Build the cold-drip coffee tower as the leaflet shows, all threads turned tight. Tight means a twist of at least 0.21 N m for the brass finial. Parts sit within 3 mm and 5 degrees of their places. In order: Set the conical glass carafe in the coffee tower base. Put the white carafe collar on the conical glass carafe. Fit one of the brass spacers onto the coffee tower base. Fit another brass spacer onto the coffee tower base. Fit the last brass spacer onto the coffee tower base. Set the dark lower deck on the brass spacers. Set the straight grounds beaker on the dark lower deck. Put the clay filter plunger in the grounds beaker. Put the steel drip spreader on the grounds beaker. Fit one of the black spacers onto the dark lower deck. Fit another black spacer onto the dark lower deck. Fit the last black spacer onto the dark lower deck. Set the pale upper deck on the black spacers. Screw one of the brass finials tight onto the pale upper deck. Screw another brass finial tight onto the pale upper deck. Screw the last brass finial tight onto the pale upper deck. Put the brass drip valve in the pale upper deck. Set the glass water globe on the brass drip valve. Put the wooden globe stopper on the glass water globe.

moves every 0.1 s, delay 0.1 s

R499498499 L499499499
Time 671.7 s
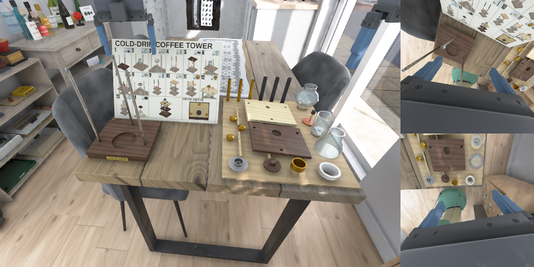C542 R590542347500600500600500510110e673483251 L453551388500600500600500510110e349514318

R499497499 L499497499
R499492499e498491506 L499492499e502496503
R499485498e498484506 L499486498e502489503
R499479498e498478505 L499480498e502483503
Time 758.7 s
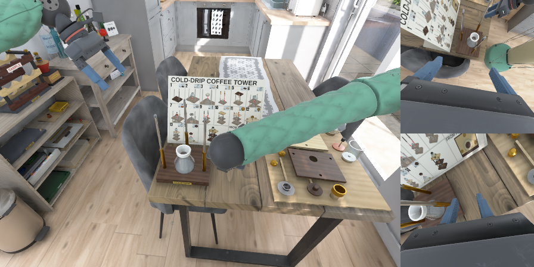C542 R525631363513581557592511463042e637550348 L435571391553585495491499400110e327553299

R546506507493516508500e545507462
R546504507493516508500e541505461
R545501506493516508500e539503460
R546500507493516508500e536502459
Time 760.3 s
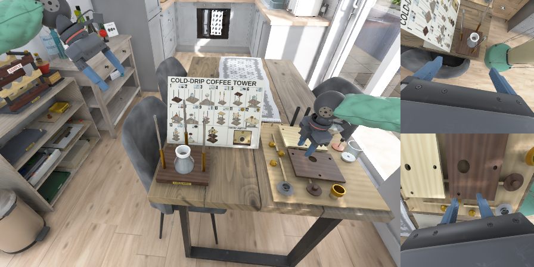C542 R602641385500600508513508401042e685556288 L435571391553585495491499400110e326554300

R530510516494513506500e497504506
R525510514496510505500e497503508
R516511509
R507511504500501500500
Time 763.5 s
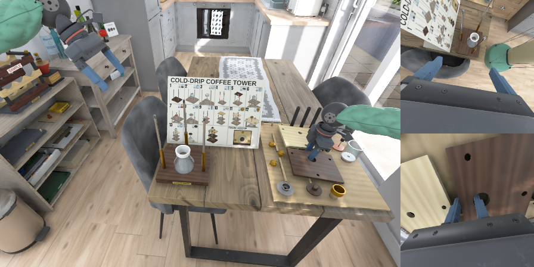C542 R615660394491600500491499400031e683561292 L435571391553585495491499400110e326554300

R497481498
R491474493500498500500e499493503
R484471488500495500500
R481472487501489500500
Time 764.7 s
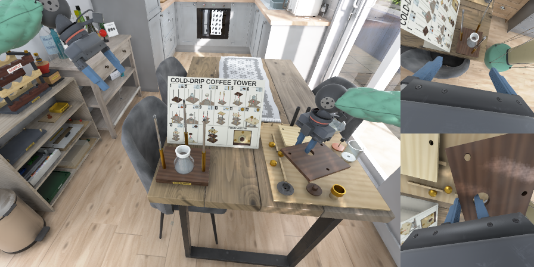C542 R594635379491600499544503410031e685556289 L435571391553585495491499400110e326554300

R473477486500481500500
R472477487500481500500
R472477489501482500500
R471477490501481500500
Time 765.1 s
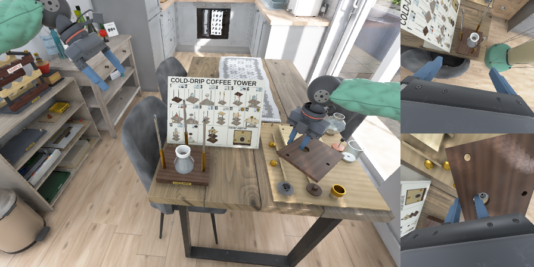C542 R582625374492600497568504427031e683553293 L435571391553585495491499400110e326554300

R471477491501481499500
R472477493500481499500
R474479495500482500500e486490525
R474479497501482500500e485489525
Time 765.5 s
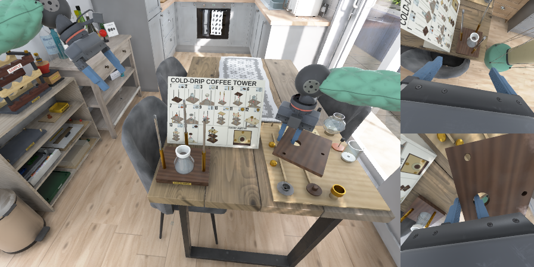C542 R570617370493600497586504449031e679550301 L435571391553585495491499400110e327554300

R473479498501481500500e483490527
R474480499500482500500e482491527
R474478500500482500500
R473478501501481499500
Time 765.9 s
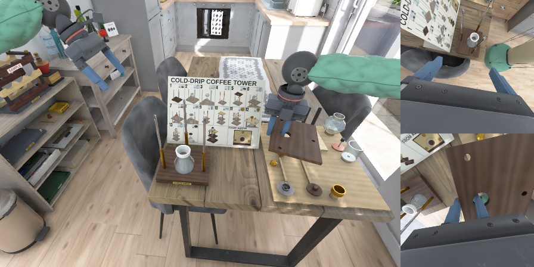C542 R559608370494600496597505475031e674545309 L435571391553585495491499400110e327554300

R473479502501481499500
R473480503501482500500
R473480504501482500500
R473481503501482500500
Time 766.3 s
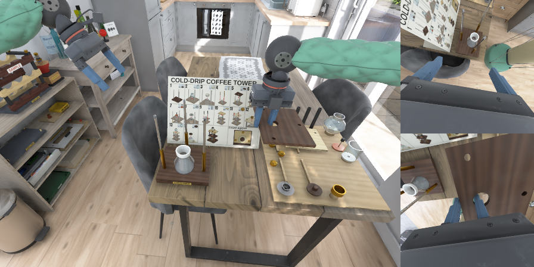C542 R546599372496600496600504506031e664540322 L435571391553585495491499400110e327554300

R473481503501481500500e475490526
R474483502501481500500e476490524
R474484502501481500500e475492524
R474486501501481500500e475493523
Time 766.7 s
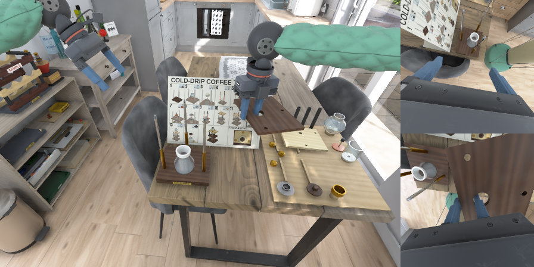C542 R535592373497600496594505534031e655536331 L435572391553585495491499400110e327554299

R474487501501482499500
R473488500502482500500
R471488499501482500500
R471490499501482500500
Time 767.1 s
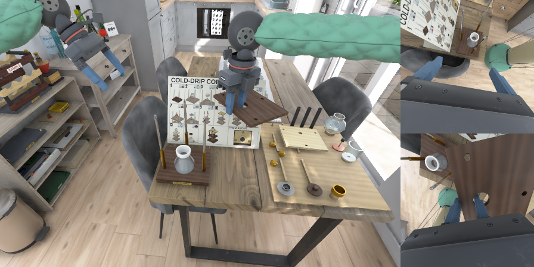C542 R523588374498600497581504559031e645533339 L435571391553585495491499400110e327554299

R469491498501481500500
R470494497501481500500e470497521
R470495496502481500500e470498520
R471497495502481500500e470500519
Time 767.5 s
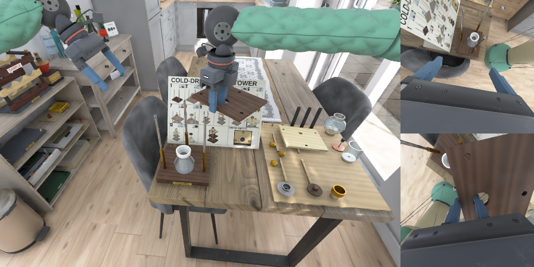C542 R511586373499600497563503577031e636532345 L435572391553585495491499400110e327554299

R472499495501482500500e471502518
R474500495501482500500e473502516
R475500494501482500500e475504515
R477500495501481500500e475505514
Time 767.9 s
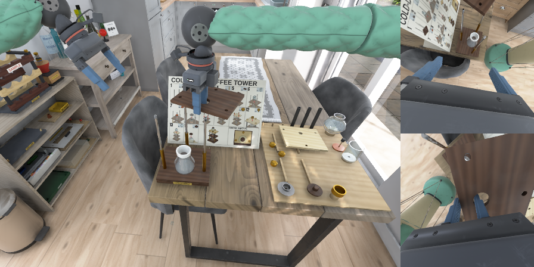C542 R498586371500600498539502592031e625530352 L435571391553585495491499400110e327554299

R480501496501482500500e478504512
R481502496501483500500
R481503495502485500500
R483505496501491500500
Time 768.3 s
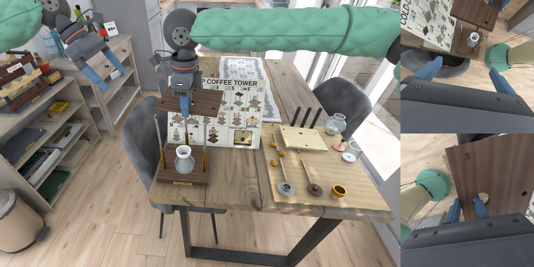C542 R488587370500600500511500599031e614531358 L435571391553585495491499400110e327554299

R485506496
R492506498
R498505498
R502503499501500501500
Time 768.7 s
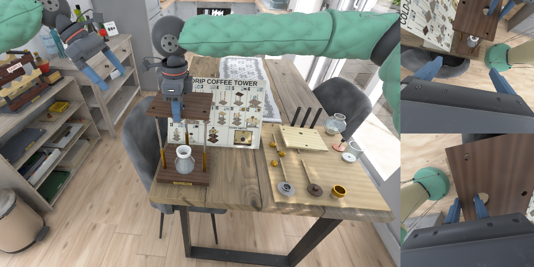C542 R484590369500600499508501600031e610533360 L435572391553585495491499400110e328554299

R502501499
R501500499
hold
hold
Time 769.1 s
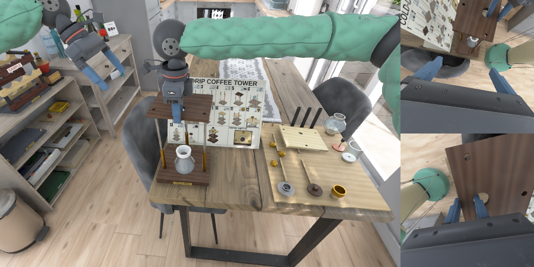C542 R484592369500600500508500600031e610534360 L435571391553585495491500400110e327554299

hold
hold
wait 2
R502498499
R503498498
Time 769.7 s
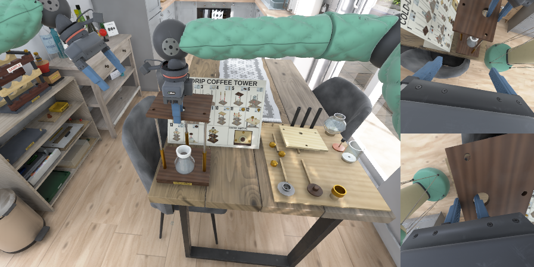C542 R484592369500600500508500600031e610534360 L435571391553585495491500400110e327554299

hold
hold
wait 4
R502499499500499500500
R502500499500498500500
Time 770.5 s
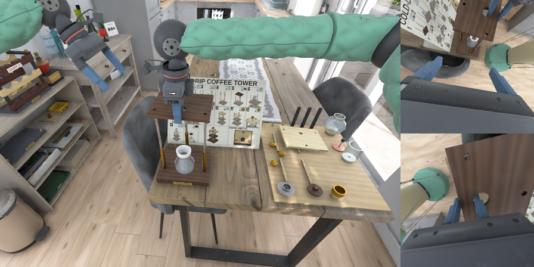C542 R484592369500600500508500600031e611534360 L435571391553585495491499400110e327554299

R501501499
R501501499
R501502499
R501502499
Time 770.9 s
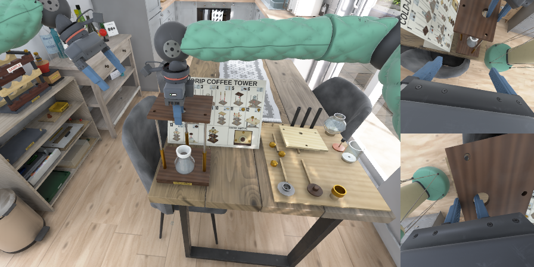C542 R484593369500600499507501600031e611535360 L435571391553585495491499400110e327554299

R501503499
R501503499
hold
hold
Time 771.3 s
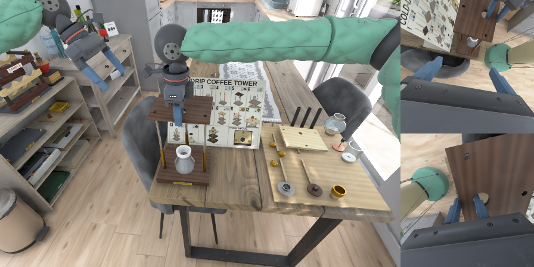C542 R484594369500600500507500600031e610535360 L435571391553585495491500400110e327554300

hold
R501501499
R501499499
R501496499
R501494499
hold
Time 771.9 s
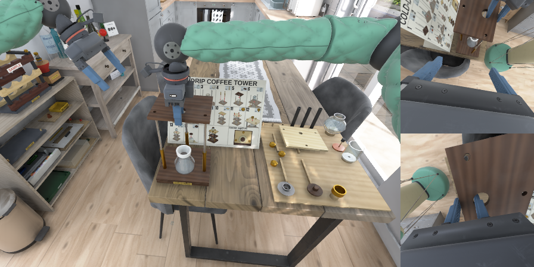C542 R484593369500600500507500600031e610535360 L435572391553585495491499400110e327554299

hold
hold
hold
hold
R502497498501498500500
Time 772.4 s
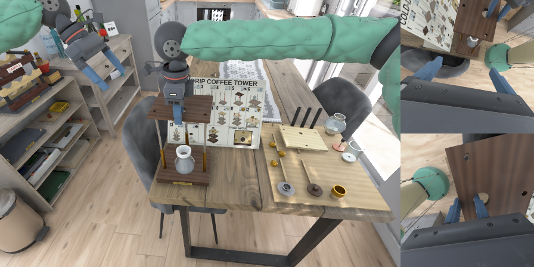C542 R484593369500600500507500600031e610535360 L435571391553585495491500400110e327554299

R503496498502497500500e498497500
R502497498501498500500e497500501
R501500499e497504502
R501502499
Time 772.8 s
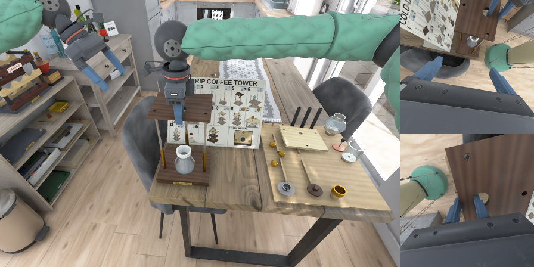C542 R485592368500600501504499600031e611534360 L435571391553585495491499400110e327554299

R501503499
R501503499
R501503499
hold
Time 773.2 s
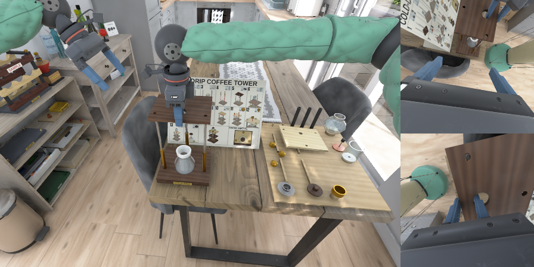C542 R485594368500600500504500600031e611535360 L435572391553585495491499400110e327554299

hold
hold
R502505499
R502514499
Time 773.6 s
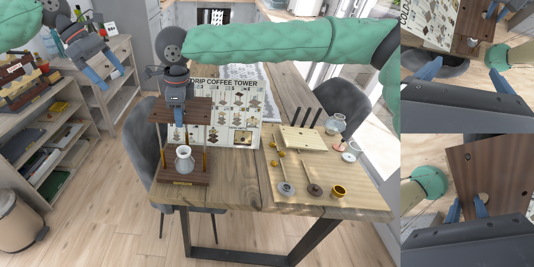C542 R485595368500600500504500600031e611536360 L435572391553585495491500400110e327554299

R501523499
R501532499
R502537498e492520505
R502535499
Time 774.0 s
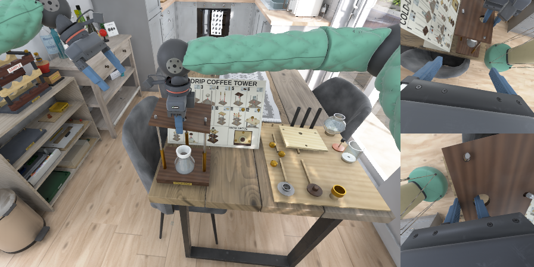C542 R485606369500600501504499600032e610542361 L435572391553585495491500400110e327554300

R501532499
R501531498501500500500
R501531498
R501531499e494518503
